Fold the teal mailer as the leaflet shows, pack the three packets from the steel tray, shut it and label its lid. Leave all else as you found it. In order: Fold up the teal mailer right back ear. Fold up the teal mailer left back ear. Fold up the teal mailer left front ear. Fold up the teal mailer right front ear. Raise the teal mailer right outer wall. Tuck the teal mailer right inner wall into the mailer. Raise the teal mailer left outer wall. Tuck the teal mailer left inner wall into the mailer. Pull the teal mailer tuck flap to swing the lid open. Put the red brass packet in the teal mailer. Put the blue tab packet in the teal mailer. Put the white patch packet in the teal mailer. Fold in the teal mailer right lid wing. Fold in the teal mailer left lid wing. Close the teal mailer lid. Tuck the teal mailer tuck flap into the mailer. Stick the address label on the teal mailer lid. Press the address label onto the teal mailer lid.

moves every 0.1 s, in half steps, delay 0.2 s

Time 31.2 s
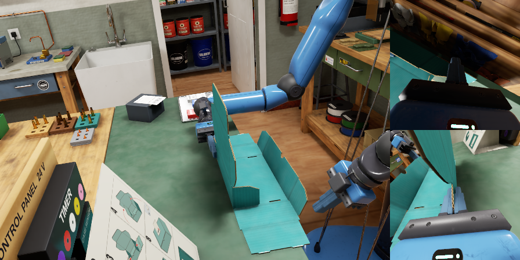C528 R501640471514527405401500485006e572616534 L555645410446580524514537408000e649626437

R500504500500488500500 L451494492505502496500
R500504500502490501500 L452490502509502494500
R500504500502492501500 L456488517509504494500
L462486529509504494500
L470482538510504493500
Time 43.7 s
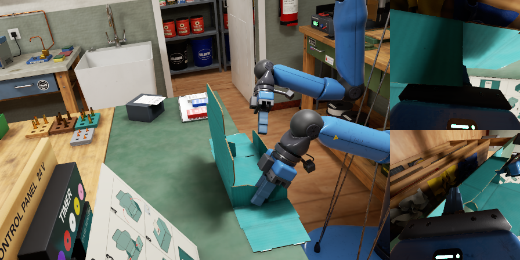C528 R540640493483569430510430429000e625625538 L521646420443581487514494401007e629624434

R448500497500498497500
R448500490500496497500
R450500477500496497500
R455502463
R468500452502498497500
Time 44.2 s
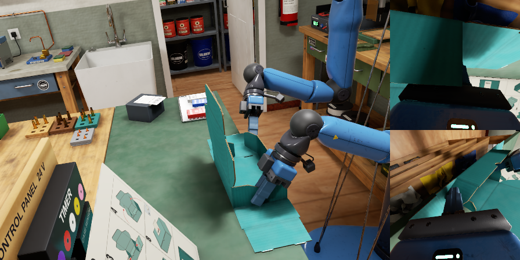C528 R528640489486569429510430429000e611626537 L521646420443581486514493401007e629624434

R480500449501496496500
R489500450501496496500
R497500456501496496500
R509500460499494494500
R518502461500494493500
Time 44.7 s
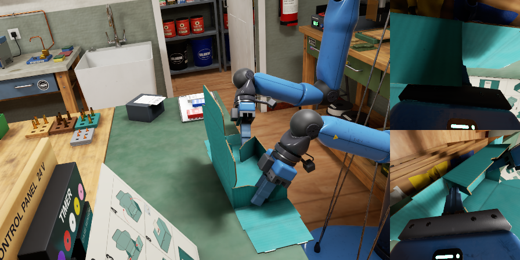C528 R523640476491571430510431429000e602625535 L521646420443581486514493401007e629624434

R524502466499494494500
R527502473500496497500
R523502482
R517500487
R509500494
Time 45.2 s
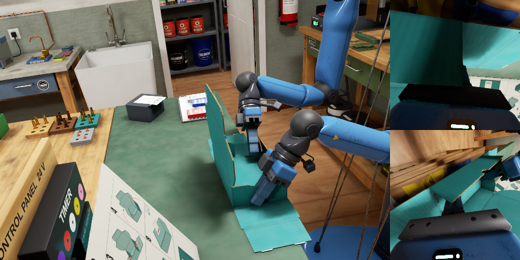C528 R529641468497571430510430429000e602625534 L521646420443581487513494401007e629624434

hold
hold
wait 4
R479498526
R460494555501502498500
R467488570
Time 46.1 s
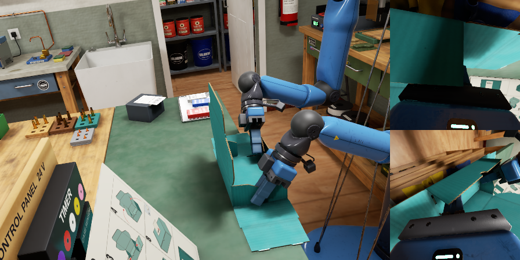C528 R529640470497571430510430429000e602625534 L521646420443581488513494401007e629624434

R490490569500502503500
R521498557506514519500
R545506544512526535500
R555508537513532544500
R554512534515534545500
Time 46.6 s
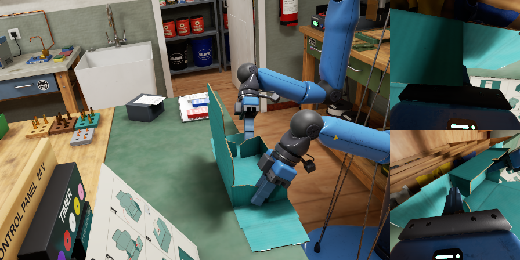C528 R530639487480572434511435425000e615626538 L521646420443581487513494401007e629624434

R546526528515532545500
R538542522512530541500
R523562512508522530500
R508578503504510518500
R477572498
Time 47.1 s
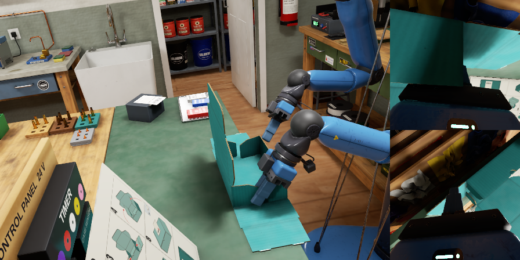C528 R542648494437563454511449415000e650615557 L521646420443581487513494401007e629624434

R450552494499502502500
R444522492
R454496496
R473476503501500498500
R490462510
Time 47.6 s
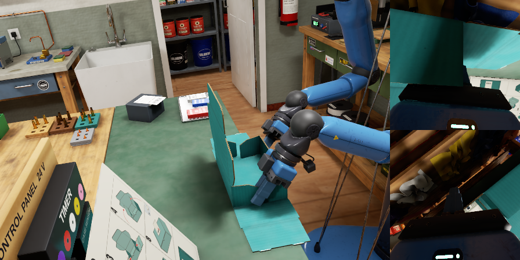C528 R532659493434560455512450414000e643619552 L521646420443581487513494401007e629624434

R497452508
R498448499
R498444486
R500446476
R503454468
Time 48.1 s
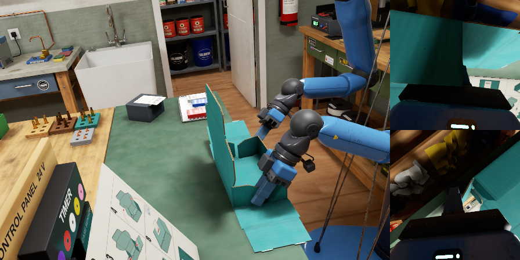C528 R531646493435561456511450414000e642620551 L521646420443581486514493401007e629624434

R503464465
R501476468
R499484477
R490468486502496494500
R481450492506490485500
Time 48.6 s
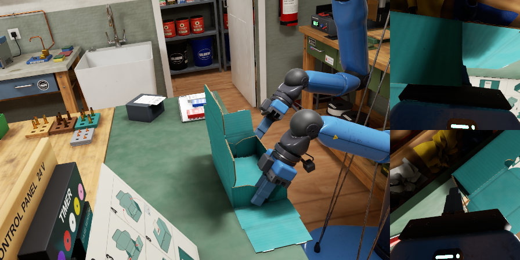C528 R532637485434561456511450414000e635621552 L521646420443581486514493401007e629624434

R463442490508488479500
R447446489510488480500
R459466492508490486500
R482488497
hold
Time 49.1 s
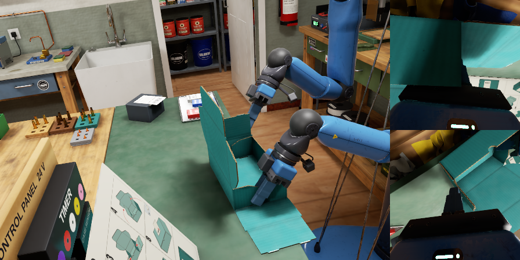C528 R523624483449573455512454412000e613626538 L521646420443581485515493401007e629624435

hold
hold
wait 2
R498502496
hold
hold
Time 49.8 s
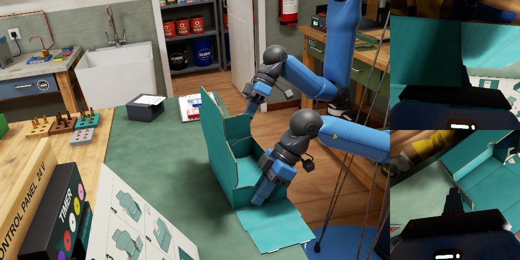C528 R523623483449574455512454412000e612626537 L521646420443581485515493401007e629624435

hold
R441496482507486497530
R391492466512474497540
R404494463516482499540
R448502463516494502540
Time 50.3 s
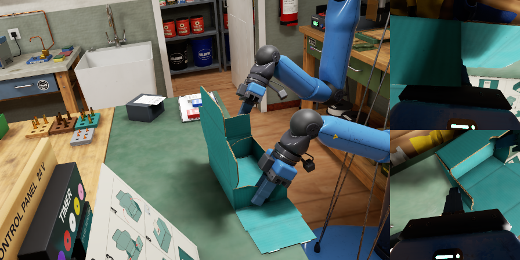C528 R512622480455576454520458411006e597624531 L521646420444581485515493401007e629624435

R484520464512498504540
R499538467508500503527
R504548471512502504500
R504552474517502507495
R503556482522500511500
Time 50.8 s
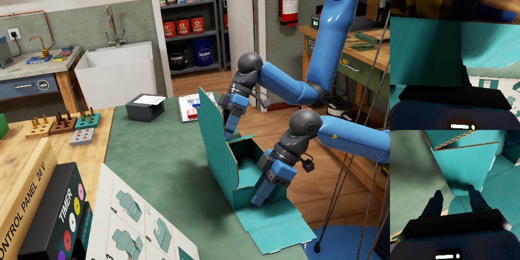C528 R505629471454581463523470407062e592623526 L521646420444581485516492402007e629623435

R503558492525500510485
R500554500524502507500
R497544508525502506473
R495530514527500507500
R495516514526498509490
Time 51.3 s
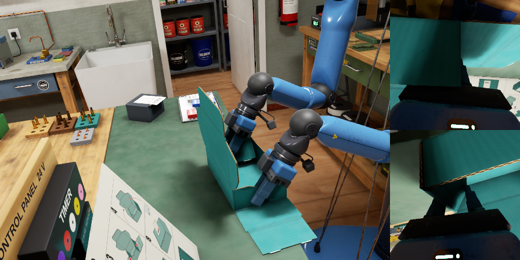C528 R505641470446582481524494403034e596623525 L521646420443581485515492401007e629624435

R495508514518500506490 L500516497
R496502509509502501490
R498498503500502500490
R498494499496502499492 L500512497494498501515
R497492500496502499493 L497498498504490505500
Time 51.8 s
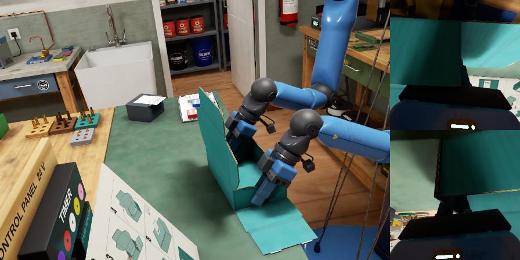C528 R505642473443582490525506403014e596623525 L521646420443581485515493401007e629624434

R497492500498502499493 L493482500512482511500
R499494502500504500494 L494480501507486510500
L499490502
hold
hold
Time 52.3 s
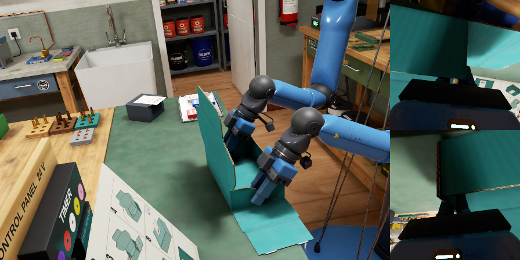C528 R504641473444582489524503403012e596623525 L520643420440579485524500403022e630624435

L501500498500500500500
hold
hold
L500500500
hold
hold
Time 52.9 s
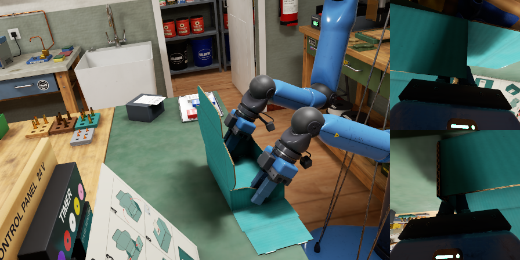C528 R505641473444582489524503403012e596623525 L520643420440579485524500403022e630624435

hold
hold
R502498501
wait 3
R502518501502498501509
R500536503
R499538504506500502500
R501544506
R501550506
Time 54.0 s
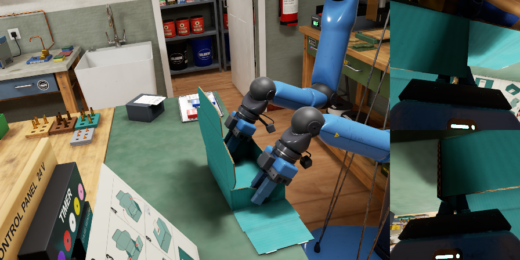C528 R505642473444582487525502403013e597623526 L520643420440579485524500403022e630623435

R498542503 L496500499
R497538505503500502506 L510478503
R495536504503500502490 L527454507
L545434513
R495532504 L561428511503500500478
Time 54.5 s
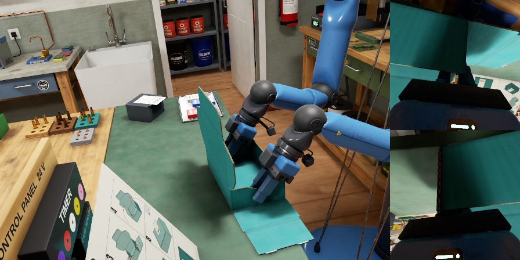C528 R505645474445583489524503403014e597624526 L523639420440579485524500403022e631624435

R495524507511500505500 L567452489515500506500
R495514507515500506500 L562486468525500510500
R495512507515500506500 L539498474519500508500
hold
hold
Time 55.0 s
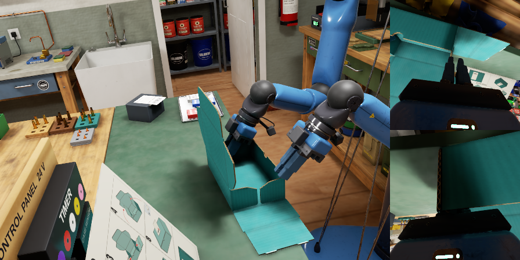C528 R505645474445583489525504403014e597624526 L540627418436577494524513404000e643626435

hold
hold
hold
hold
hold
L496502499
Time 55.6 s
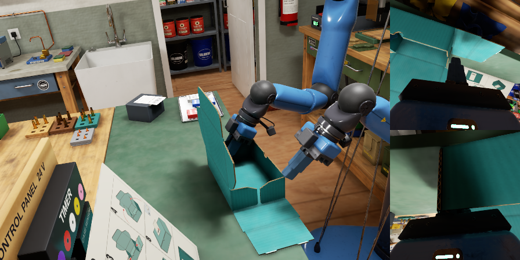C528 R505645474445583490525505403014e597624526 L540626418435576495524514404000e643625435

hold
hold
hold
L517538487517498507500
L538574478534498517500
L552582478541498522500
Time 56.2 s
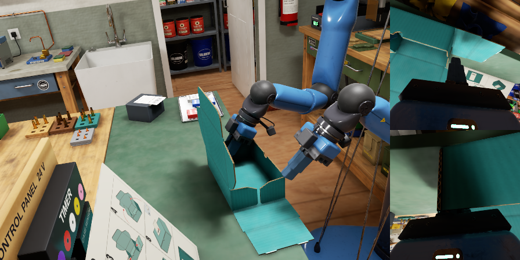C528 R505645474445583490525505403014e597624526 L541630417434575499524520405000e647626436

L552578486539496518500
L536584494528496513500
L512590497514498508500
L477574494
L452548488
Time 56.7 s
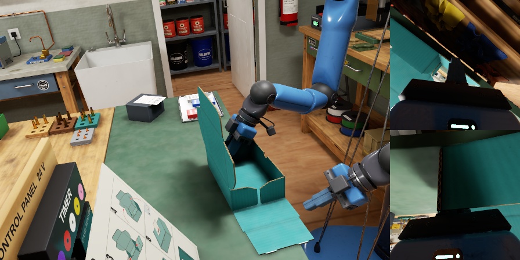C528 R505645474445583490525505403014e597624526 L552653413423561517521550416000e664624446

L448518487
L459494488
L479474488
L495460487
L499450492
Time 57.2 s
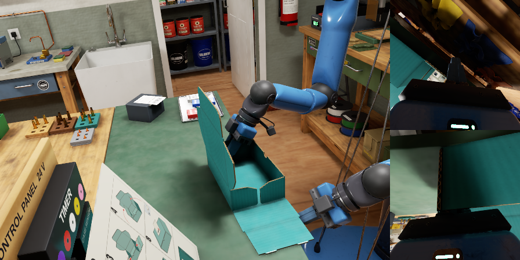C528 R505645474445583490525505403014e597624526 L542657410423561517521550416000e656625440

L497446500
L493444513
L491446523
L491454530502500501500
L488466533
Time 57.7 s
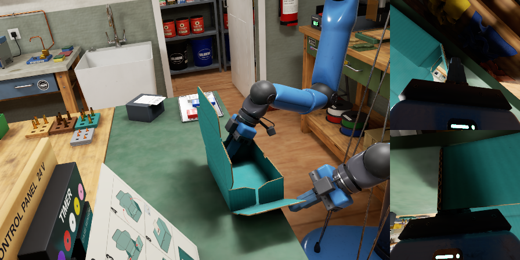C528 R505645474445583491524505403014e597624526 L542642412423562517521549416000e654625439

L492478529
L490480520500502500500
L487466511501506491500
L478446499500510483500
L460442491499512477500
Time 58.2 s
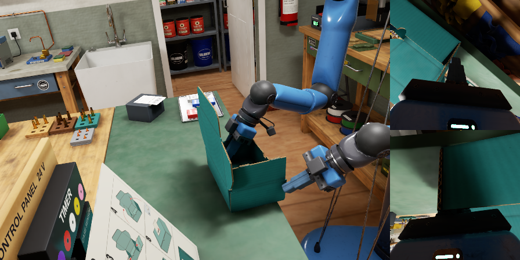C528 R505645474445583491524505403014e597624526 L539634418425564519521549416000e651626437

L447448489499512477500
L461466492
L485488497499502494500
hold
L500500500
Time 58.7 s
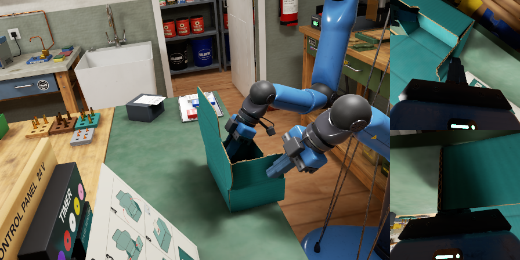C528 R505645474445583491524505403014e597624526 L531623416437574523521545413000e629623428

hold
hold
L500504500
hold
hold
hold
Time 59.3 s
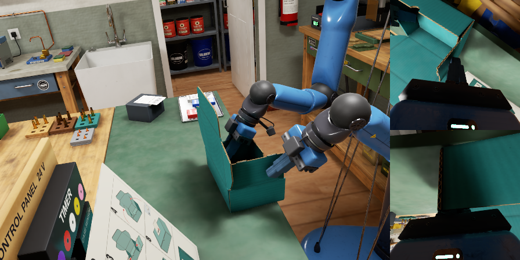C528 R505645474445583491524505403014e597624526 L531623417437574523521545413000e630623428

L462496495496504495530
L427490492491506491540
L428492500486504492540
L449502513483500496540
L470520521487500498540
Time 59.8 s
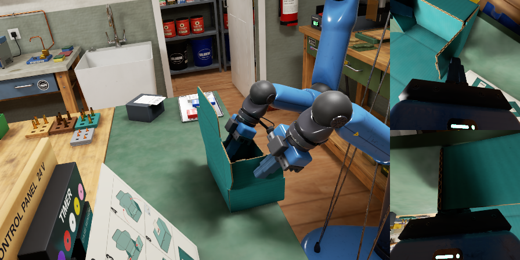C528 R505645474445583491524505403014e597624526 L520622416441578520520539410005e617620426

L483538527493500500540
L489550526488498499529
L493554524481498499508
L496554517476500500500
L500554507474500499484
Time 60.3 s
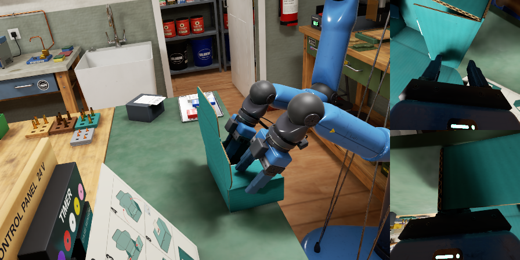C528 R505645474445583491524505403014e597624526 L515632422443581509522526406062e618620430

L500550500475500497500
L500542493476498495466
L501524481474498496500
L503512482474500496490
L502506487482500497490
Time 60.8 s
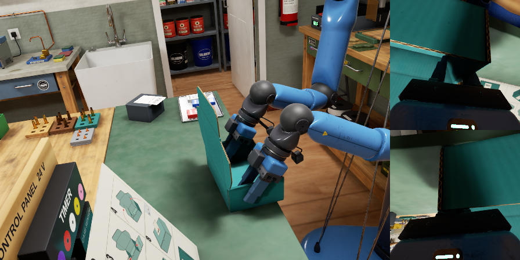C528 R505645474445583491524505403014e597623526 L515642421444582488523501403030e622622434

L502504484491500499490
L500502486492498497490
L501500488495496497490
L500496490498498499490
L499494492498498499490
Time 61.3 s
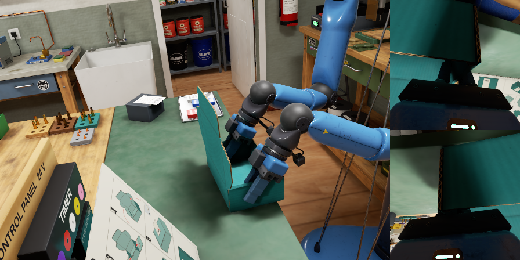C528 R505645474445583491524505403014e597624526 L516641419444582485522497402022e623622434

L498494496498498499492
L498494499498498499493
L498494499498498499493
L498494499497500498494
hold
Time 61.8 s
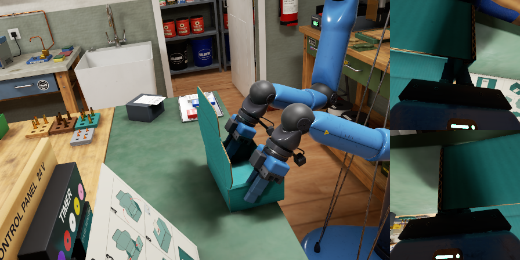C528 R505645474445583490524505403014e597624526 L516641418444582486522498403013e623622434

hold
hold
L500518497496498499508
L500534497494498498500
L501540498
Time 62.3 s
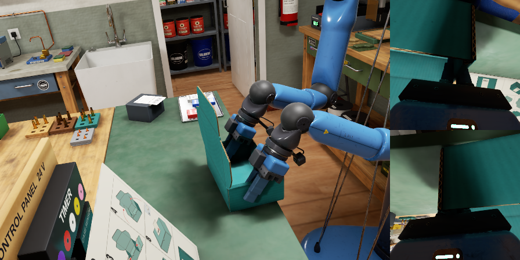C528 R505645474445583491524505403014e597623526 L516641418444581485522497403015e623622434

L502548497
L502548497
L501544496
L501540496
L501538496497498498490
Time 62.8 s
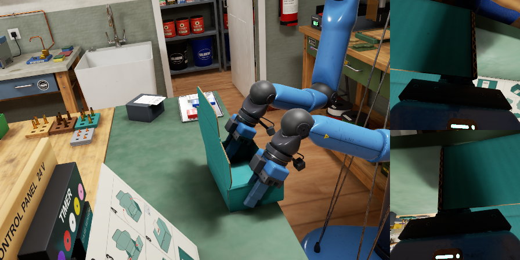C528 R505645474445583491524505403014e596623525 L516645418444582485522497403015e623622434

hold
L501538496
hold
hold
hold
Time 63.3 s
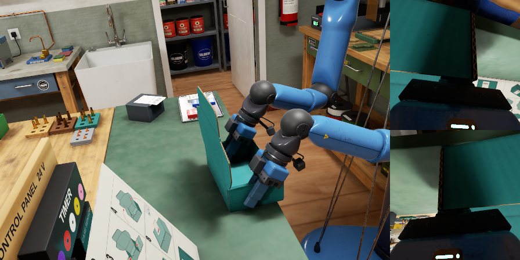C528 R505645474445583491524505403014e596623525 L516645418444582485522497402014e623622434

L501536496
L500526497500498500500
L500518500504498501500
L500516500
L500516500502500501500
hold
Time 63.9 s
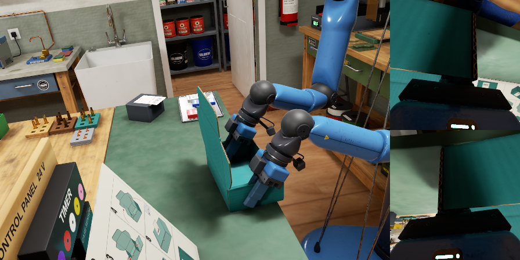C528 R505645474445583491524505403014e597624526 L516645419444582487522500403013e623622434

hold
R492494497499500504500 L501498498
R489480492489502502500 L502484497
R490480493492502501500 L501484498
R497490498 L503494502
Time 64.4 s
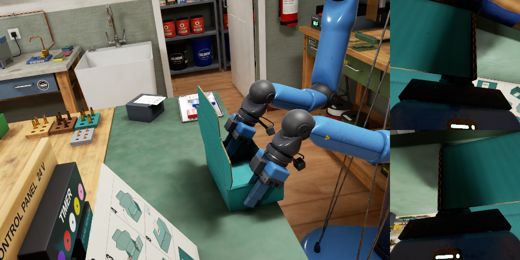C528 R504643473445582487524501403013e596624526 L516643418443581487523500403013e624622434

hold
hold
hold
B499494496
B497482488
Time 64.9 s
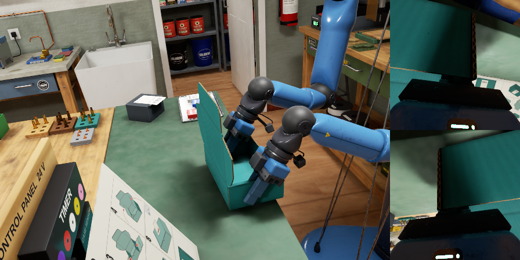C528 R504642473445582487524500403013e596623525 L516642418443581486523500403013e623622434

B495470480
B493460474
B492454471
B492452469
B493455470
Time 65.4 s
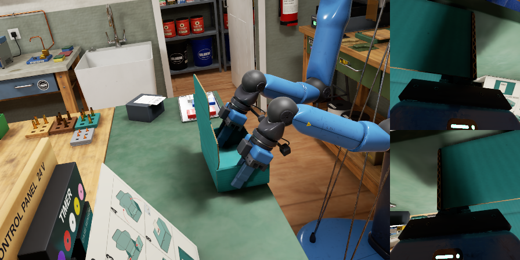C528 R500642502444582491516500401013e596623547 L507642446443581491516500401013e616622453

B493461473
B495470479
B497480486
hold
hold
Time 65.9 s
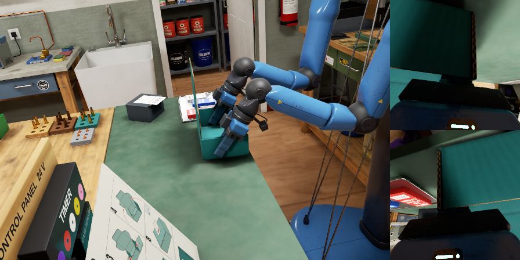C528 R498642536443582496507500400013e598623572 L500642480442581496506499400013e609622476

hold
hold
hold
hold
hold
